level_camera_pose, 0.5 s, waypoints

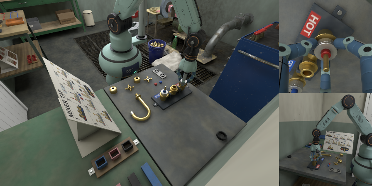R 259 521 595, 1 100 -2, 60 -2 -80, 32, tips 0 -23 146, 21 12 146, -21 12 146. Base. Camera 600, 0 72 69, 100 0 0
R565630399501600498560498420032t500500500i500500500m500500500 B500500500

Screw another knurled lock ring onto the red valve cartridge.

R565631399500600499447499415017t500510496i486494494m515492493
